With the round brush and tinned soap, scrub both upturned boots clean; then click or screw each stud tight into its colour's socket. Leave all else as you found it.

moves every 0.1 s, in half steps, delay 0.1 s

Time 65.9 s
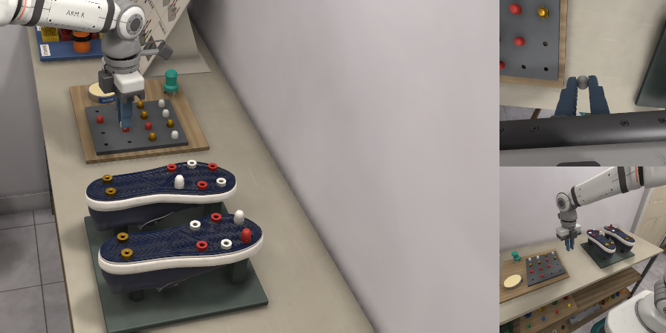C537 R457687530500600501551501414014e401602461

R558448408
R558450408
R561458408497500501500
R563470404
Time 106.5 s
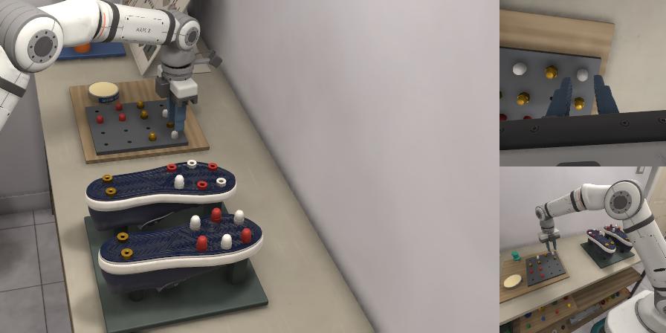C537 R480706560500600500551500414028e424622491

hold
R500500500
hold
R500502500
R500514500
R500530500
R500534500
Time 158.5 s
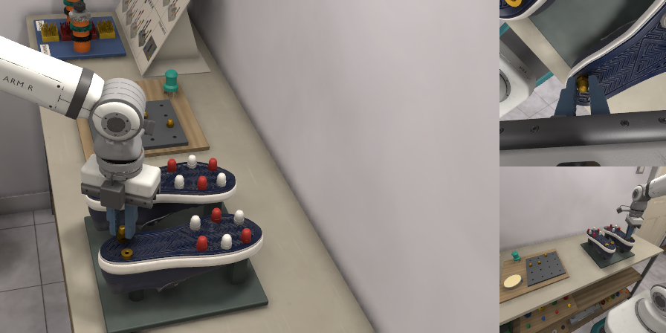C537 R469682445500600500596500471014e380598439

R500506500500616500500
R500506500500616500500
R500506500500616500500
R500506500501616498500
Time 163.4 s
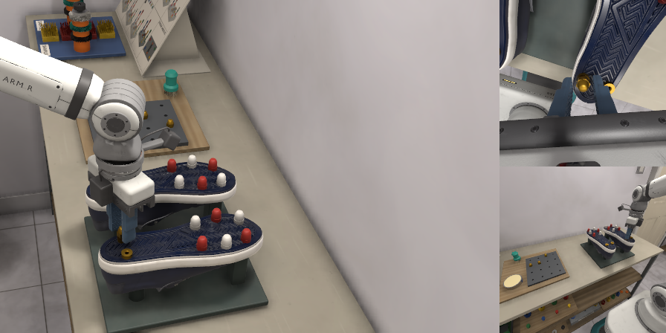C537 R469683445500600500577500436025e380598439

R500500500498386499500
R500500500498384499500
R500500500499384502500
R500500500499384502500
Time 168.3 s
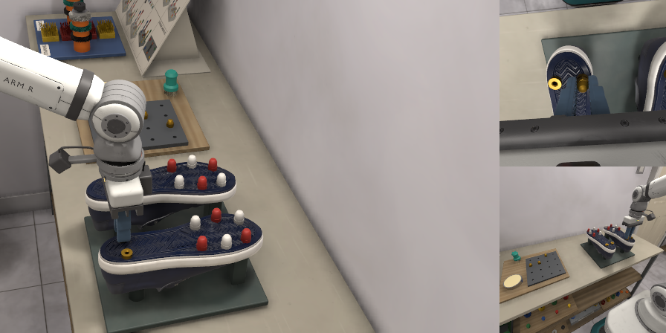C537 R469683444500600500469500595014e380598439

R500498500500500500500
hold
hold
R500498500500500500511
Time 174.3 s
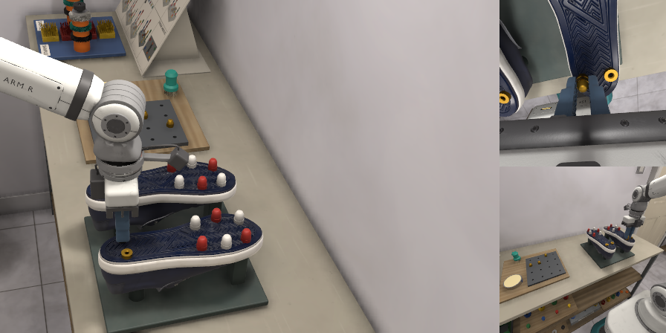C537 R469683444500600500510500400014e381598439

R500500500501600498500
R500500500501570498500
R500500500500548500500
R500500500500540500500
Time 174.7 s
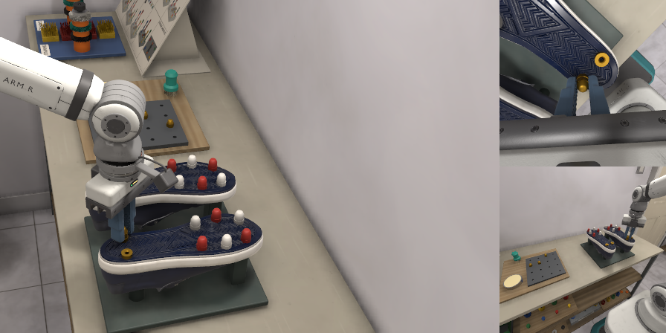C537 R469683444500600500451500413014e381598439

R500500500500538500500
R500500500500538500500
R500500500500554500500
R500500500501582498500
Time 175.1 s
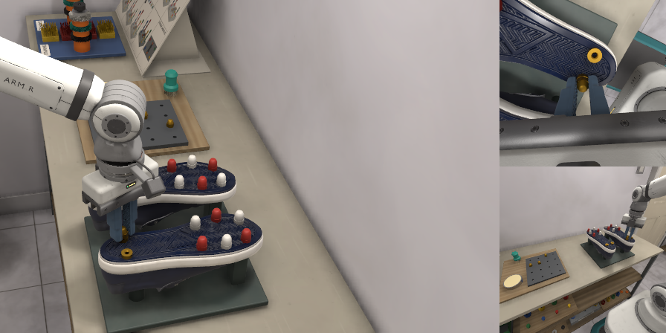C537 R469683444500600500429500430014e381598439

R500500500501604498500
R500500500500614500500
R500500500501616498500
R500500500501616498500
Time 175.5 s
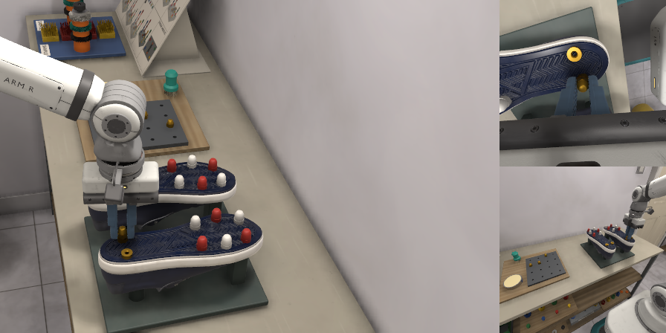C537 R469683444500600500400500495014e381598439

R500500500501600498500
R500500500500570500500
R500500500500548500500
R500500500500540500500
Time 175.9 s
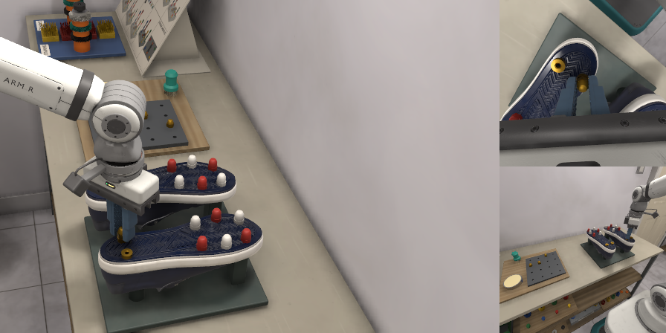C537 R469683444500600500415500553014e381598439

R500500500500538500500
R500500500500538500500
R500500500501554498500
R500500500501582498500
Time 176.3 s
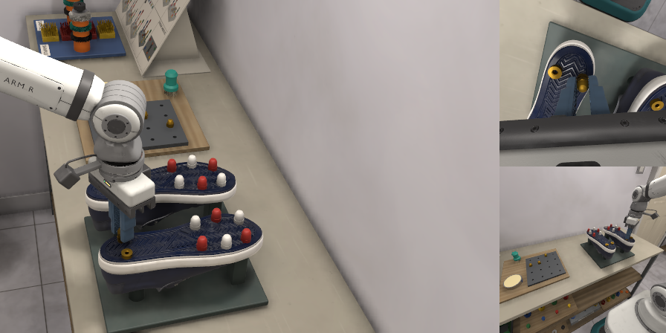C537 R469683444500600500433500574014e381598439

R500500500500580500500
R500500500500546500500
hold
R500500500500502500500
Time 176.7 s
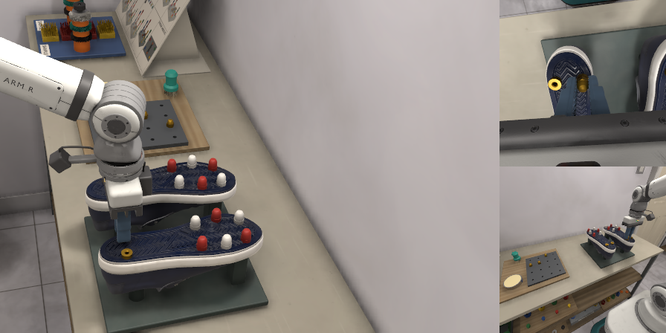C537 R469683444500600500470500595014e381598439

hold
hold
R500500500500500500511
hold
hold
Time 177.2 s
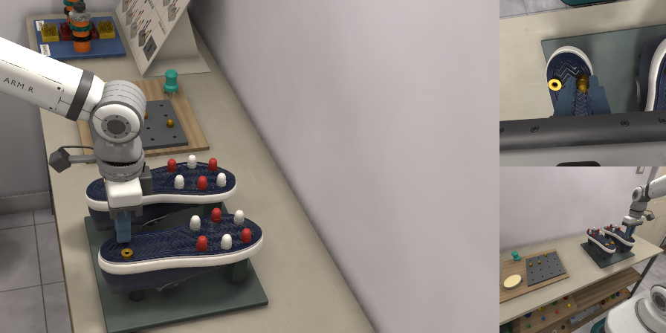C537 R469683444500600500470500595020e381598439

hold
R500498500500492500500
R500498500500456500500
R500500500500414500500
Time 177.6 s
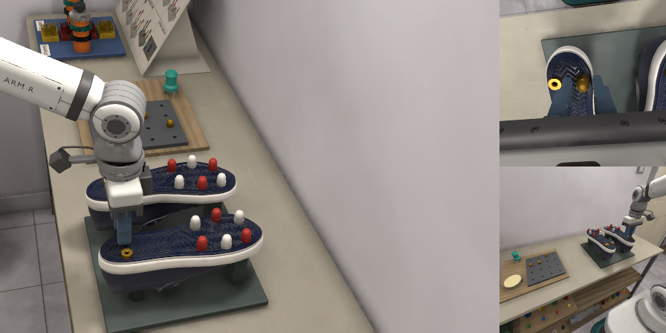C537 R469683444500600500466500594025e381598439

R500500500500390500500
R500500500500384500500
R500500500500384500500
R500500500500384500500
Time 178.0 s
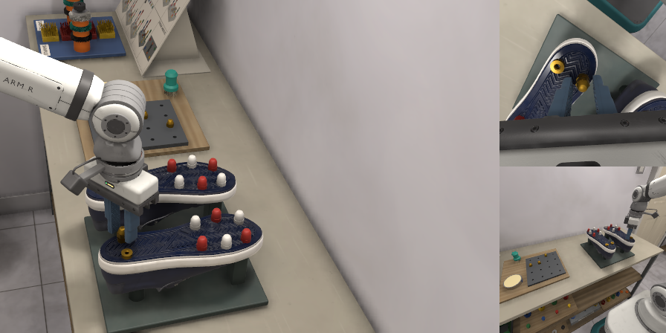C537 R469683445500600500411500546025e381598439

R500500500500386500500
R500500500500386500500
R500500500500384500500
R500498500500384500500
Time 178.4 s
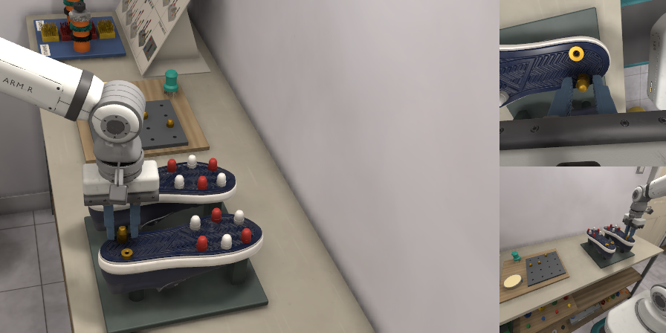C537 R469683445500600500405500468025e381598439

R500498500498384499500
R500500500498386499500
R500500500499384502500
R500500500499384502500
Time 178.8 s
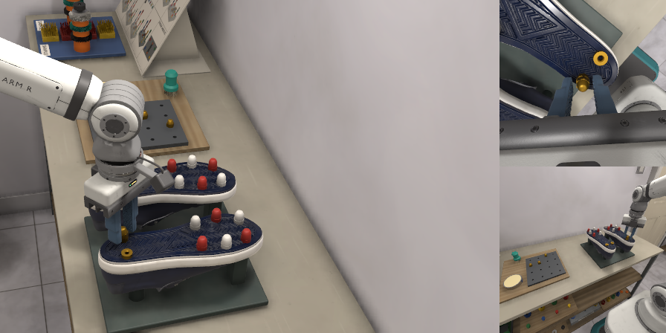C537 R469683445501600500458500409025e380598439

R500500500500384500500
R500500500500386500500
R500500500500386500500
R500500500497384501500
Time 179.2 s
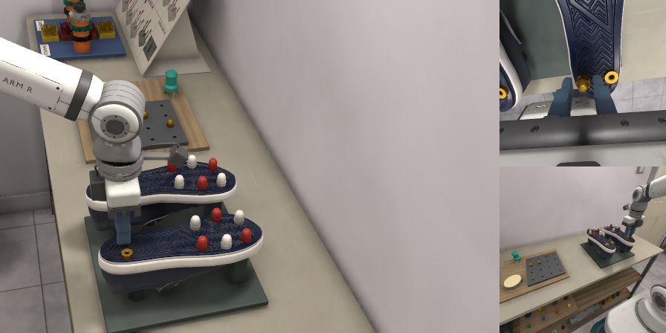C537 R469683445500600501536500407025e380598439

R498500499498384499500
R500498500500384500500
R500500500500386500500
R500500500499384502500
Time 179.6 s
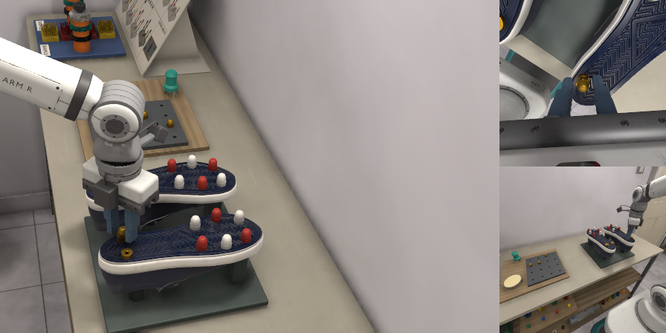C537 R469683445500600500592500462025e380598439

R500500500499384502500
R500500500500384500500
R500500500500386500500
R500500500500392500500
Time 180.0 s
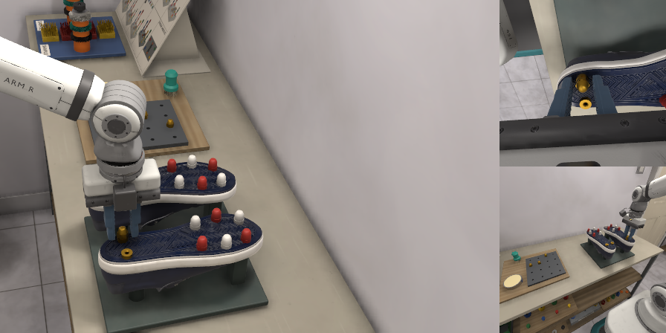C537 R469683445500600500592500540025e381598439

R502500501500430500500
R500500500500470500500
hold
hold
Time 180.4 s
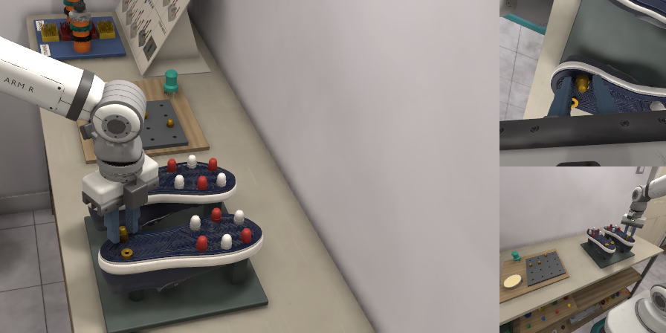C537 R469683445500600500567500574025e381598439

hold
R500500500500502500474
hold
R500500500500500500500
hold
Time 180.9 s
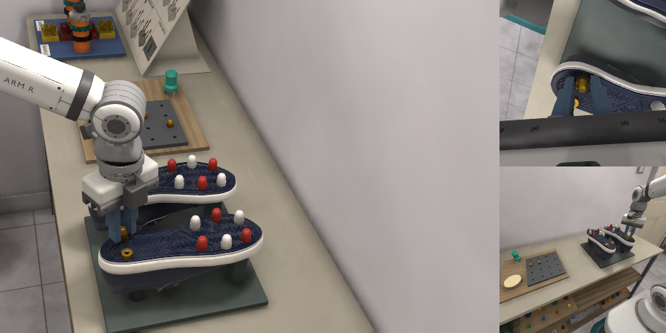C537 R469683445500600500568500573015e381598439

hold
hold
R500498500500524500500
R500500500500568500500
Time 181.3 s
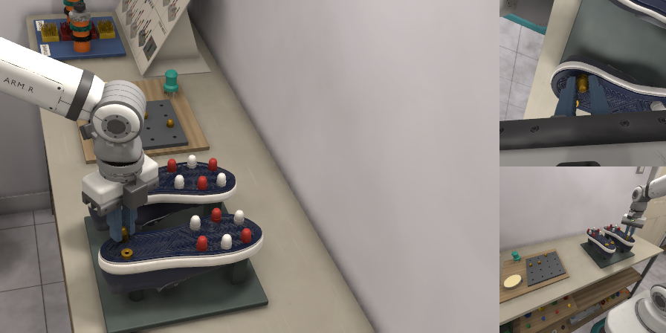C537 R469683445500600500568500573014e381598439

R500500500501602498500
R500500500501616498500
R500500500500616500500
R500500500500616500500
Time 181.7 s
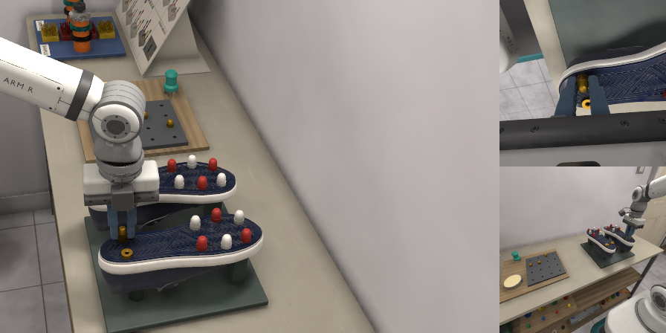C537 R469683445500600500599500512014e381598439

R500500500500618500500
R500500500501618498500
R500500500501618498500
R500500500500616500500
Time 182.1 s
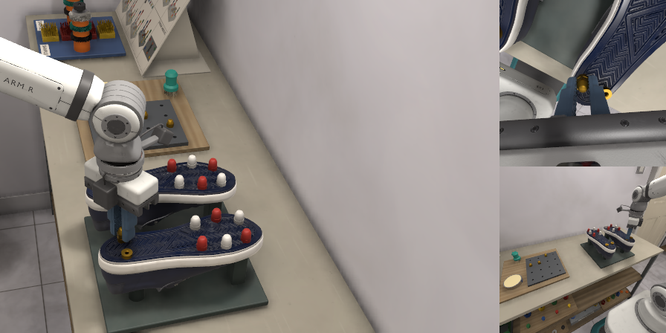C537 R469683445500600500577500436014e381598439

R500500500500616500500
R500500500500618500500
R500500500501618498500
R500500500501618498500
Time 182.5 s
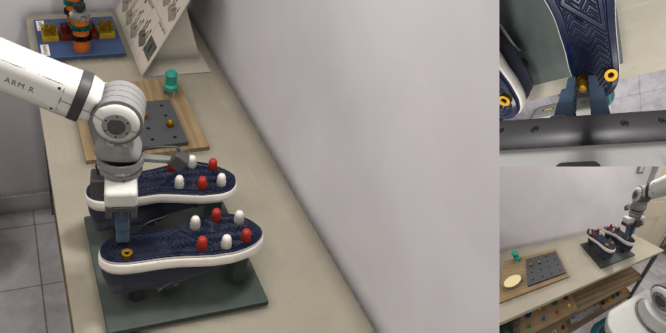C537 R469683444500600500506500400014e381598439

R500500500500618500500
R500500500500618500500
R500500500501616498500
R500500500501616498500
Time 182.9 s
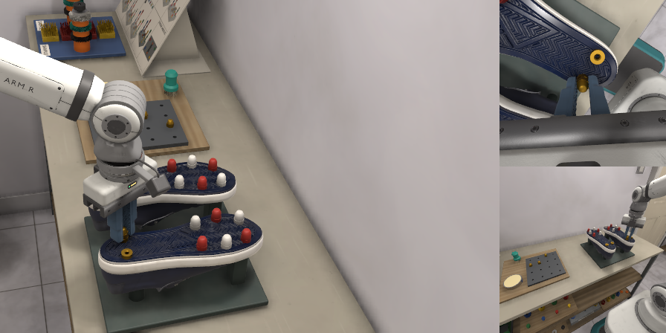C537 R469683444500600500431500428014e381598439

R500500500500602500500
R500498500500574500500
R500498500501550498500
R500498500501540498500
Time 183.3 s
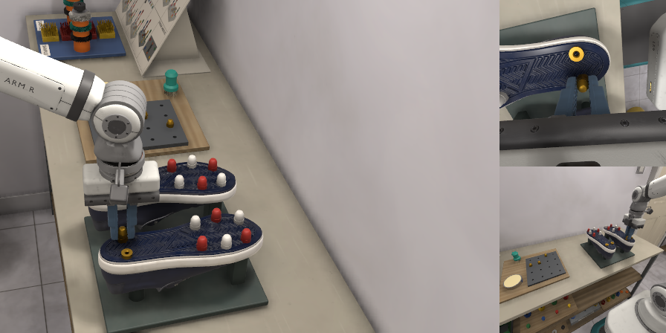C537 R469683444500600500402500482014e381598439

R500498500500536500500
R500498500500532500500
R500498500501528498500
R500498500501520498500
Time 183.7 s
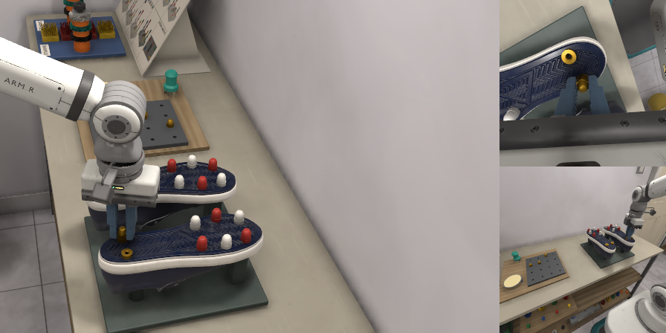C537 R469683444500600500400500505014e381598439

R500500500500496500500
hold
hold
hold
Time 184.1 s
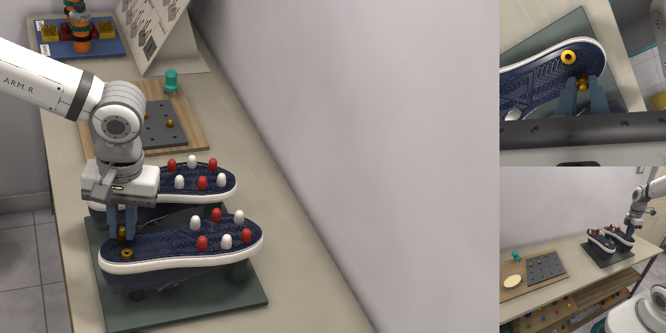C537 R469683444500600500400500505014e381598439

hold
R500500500500500500513
hold
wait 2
R500494500
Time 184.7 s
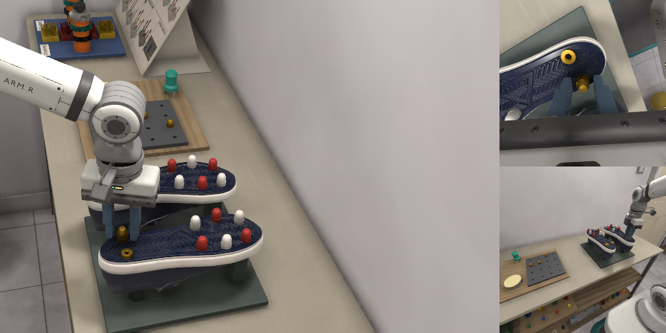C537 R469683444500600500400500505027e381598439

R500478500
R501462507500494500500
R500454531500480500500
R502458559500468500500
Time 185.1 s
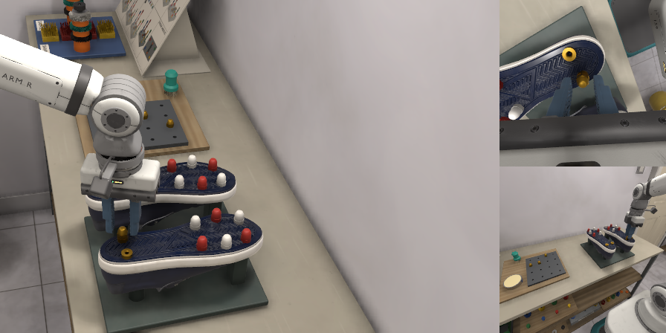C537 R469680445500600500400500504027e380598439

R505476585500462500500
R505494598499460502500
R506502606499460502500
R504502605502460501500
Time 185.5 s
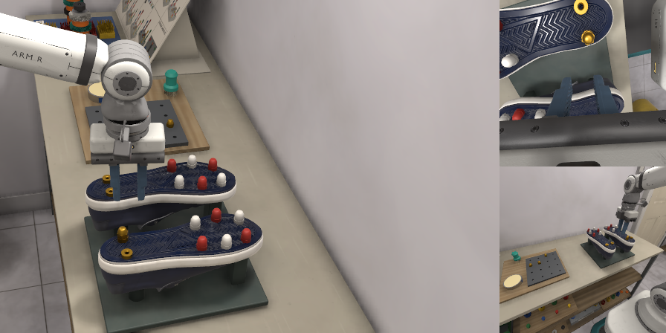C537 R470674460500600500402500479027e382598439

R504504605503460499500
R504504605502460501500
R506504606500460500500
R507504604500460500500
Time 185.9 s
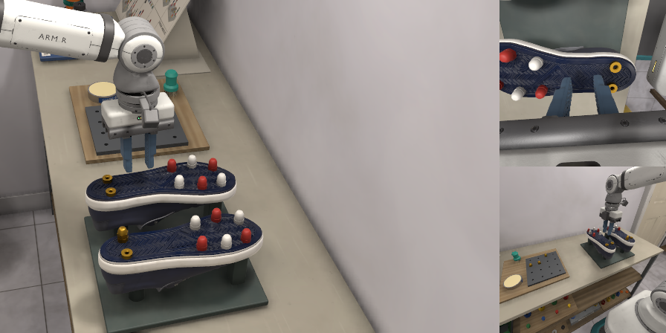C537 R471675481500600500412499453027e389598442

R505506603502460501500
R505512603502460501500
R505520603502462501500
R504528600503462499500
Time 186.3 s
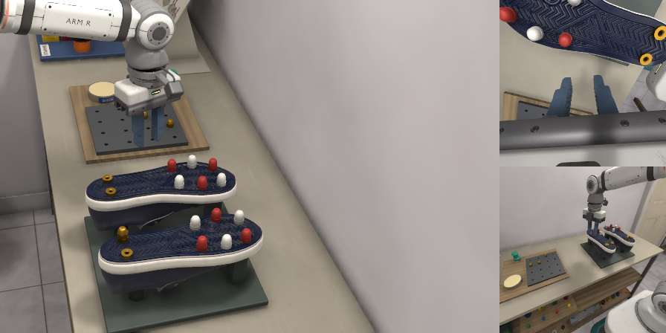C537 R472676502499600499428499430027e398599450

R504536596503460499500
R505540594500460500500
R504542596500460500500
R504542596502460501500
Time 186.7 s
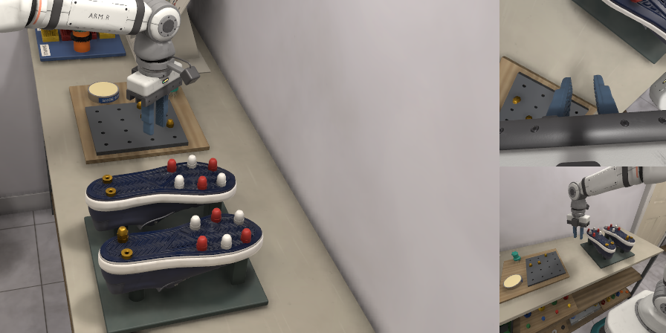C537 R473682522500600499450499413027e407603461

R502542595502460501500
R505542594500462500500
R504542596501462498500
R505540594503460499500
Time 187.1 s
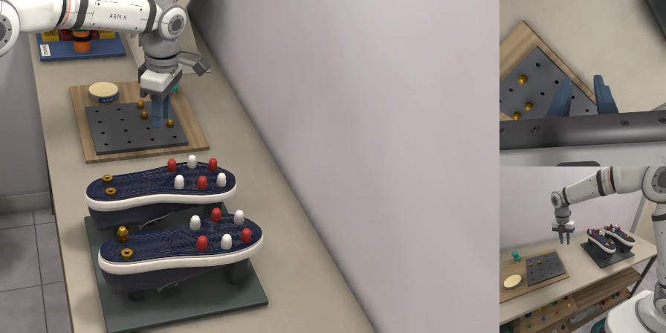C537 R474691541499600499476499403027e414610474

R503540593502460501500
R504542591500460500500
R504540587500460500500
R502536572501460498500
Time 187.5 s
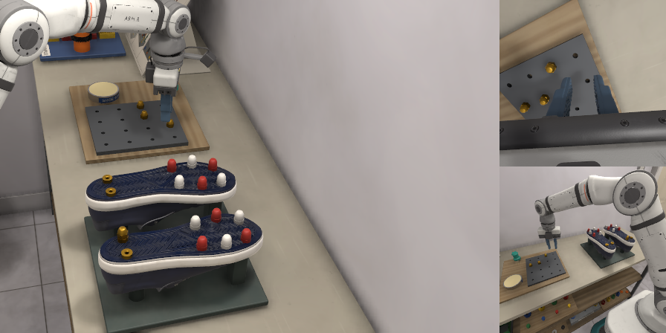C537 R475699560500600499504499400027e421619488

R501530547502462501500
R499520524502466501500
R501510507500480500500
hold
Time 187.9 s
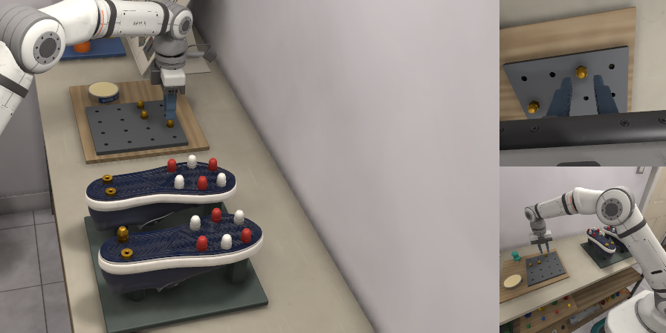C537 R475706571499600500530500405027e424627497

hold
hold
R503518499
R504534500
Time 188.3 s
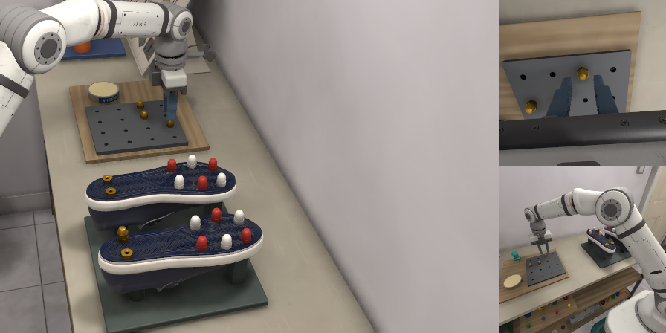C537 R475706571500600499533500406027e424627497

R504538500
R502526501
R500512500503500499500
hold
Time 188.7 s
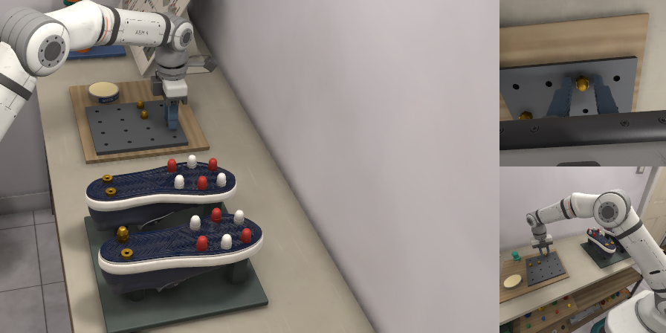C537 R476713571500600500533500406027e425628498

hold
hold
hold
R500500500500500500472
hold
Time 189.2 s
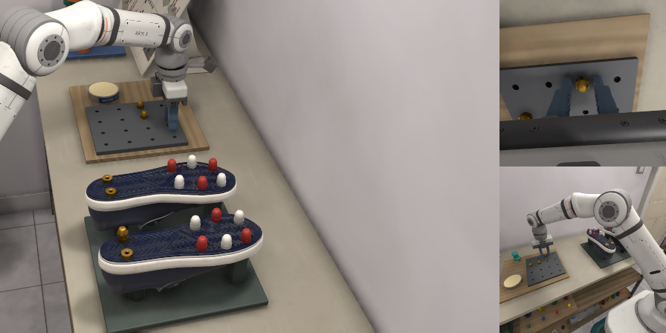C537 R476713571500600500533500406027e425628498

hold
hold
hold
hold
R498490499
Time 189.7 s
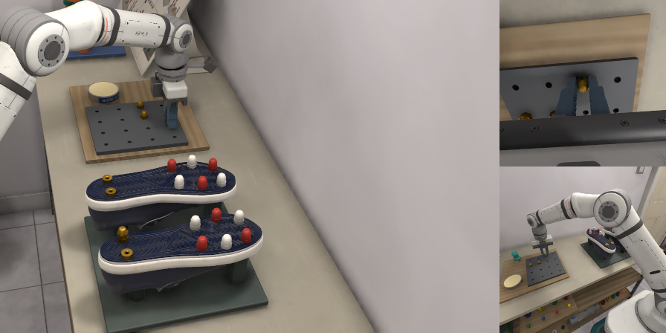C537 R476713571500600500533500406014e425628498

R498474499
R499454484500494500500
R499440457500484500500
R500434428500476500500
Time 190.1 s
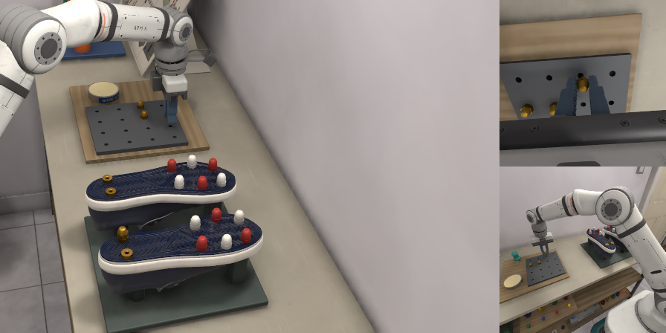C537 R476707569500600500536500407014e424627497

R498438405497474501500
R498446394497474501500
R496448391498474499500
R496448391500474500500
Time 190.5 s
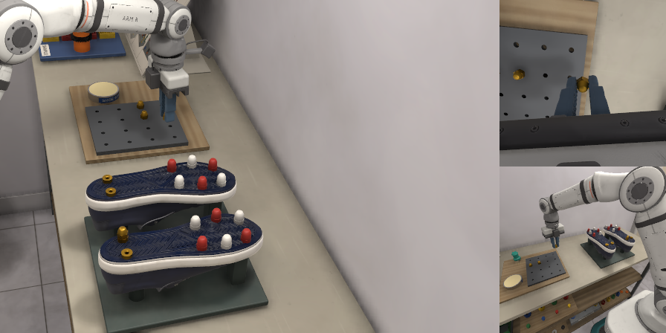C537 R476695550500600500552500415014e419615483

R498446390499474502500
R498448390497474501500
R498448390498472499500
R496448391498472499500
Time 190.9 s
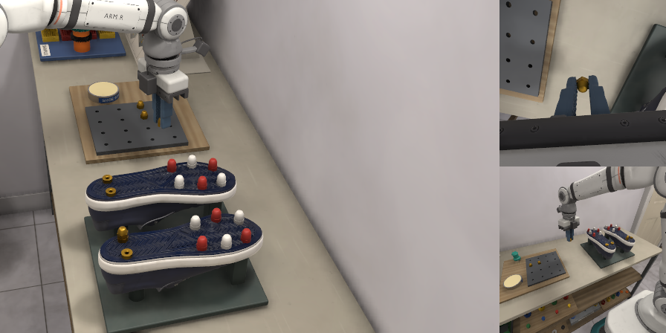C537 R475685528500600500567500426014e411606467

R498448390497474501500
R498454390497474501500
R498464386500474500500
R496476382500474500500
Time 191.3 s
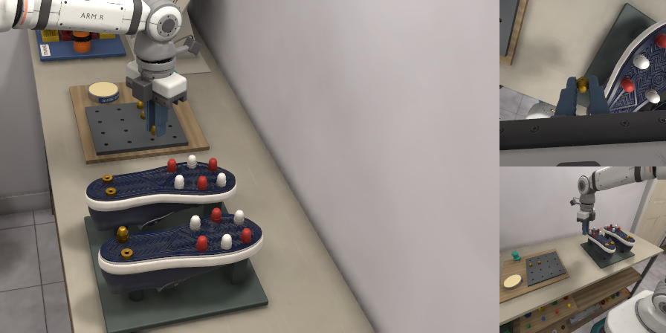C537 R474675506500600500580500440014e402601453

R497488380497474501500
R499496379497474501500
R499498379498474499500
R497498378498474499500
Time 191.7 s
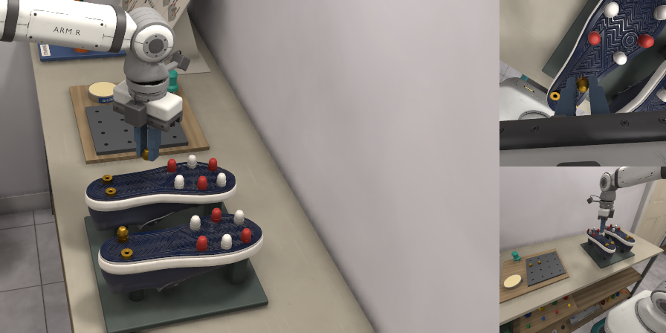C537 R474673482499600501589501455014e392598444

R497498378498474499500
R499500379497474501500
R497500378497474501500
R498500383497474501500
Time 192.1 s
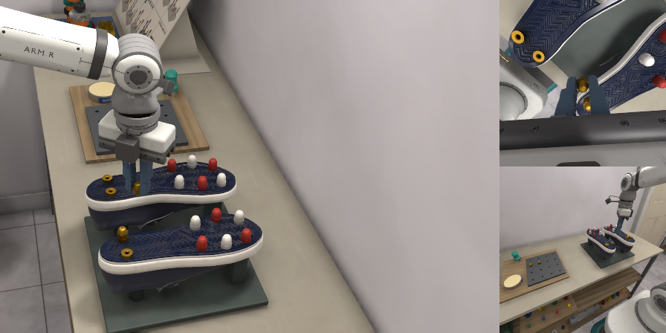C537 R473673458500600501596500473014e384598440

R498500390498474499500
R500504413498478499500
R501512443
R503512472
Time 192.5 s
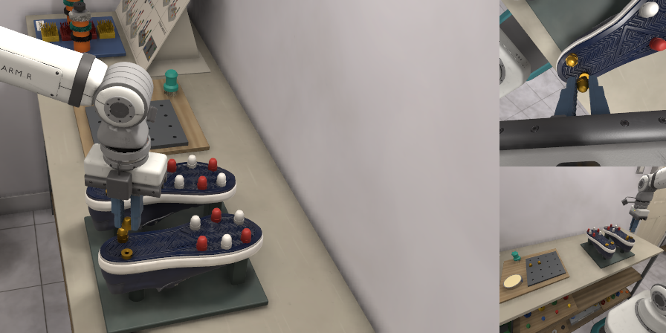C537 R472673438500600501599500489014e381598439

R501506489
hold
hold
hold
R500518500
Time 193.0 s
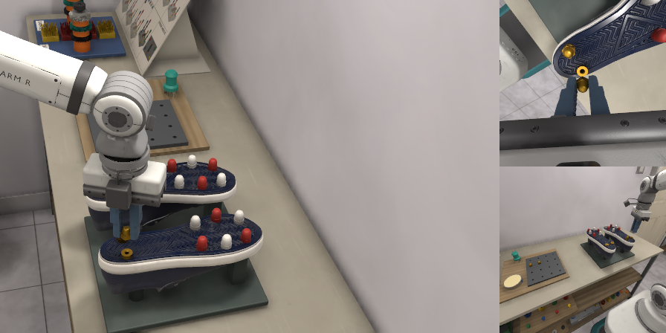C537 R472674436500600500599500489014e381598439

R500534500
R500538500
R500528500
R500520500
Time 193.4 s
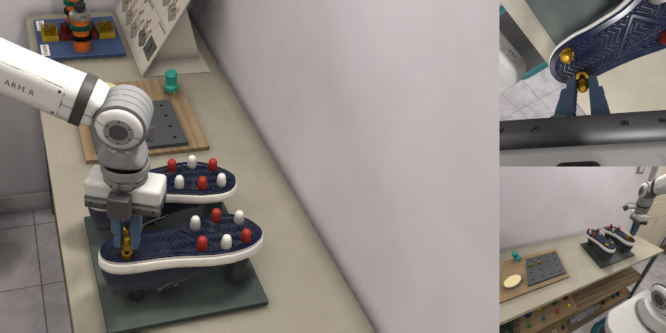C537 R472680436500600500599500489014e383598439

R500514500500508500500
R500506500500544500500
R500502500500584500500
R500502500500610500500
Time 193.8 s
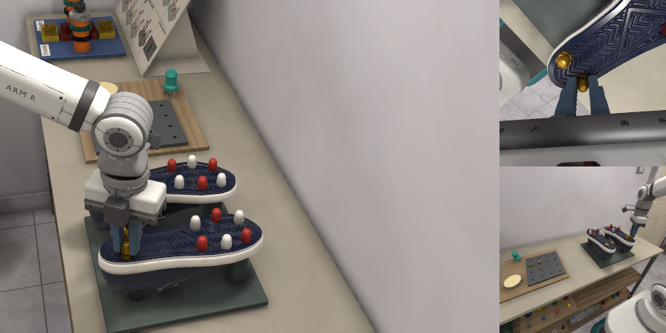C537 R472682436500600500595500470014e384598439

R500502500501616498500
R500502500501616498500
R500502500500614500500
R500502500500616500500
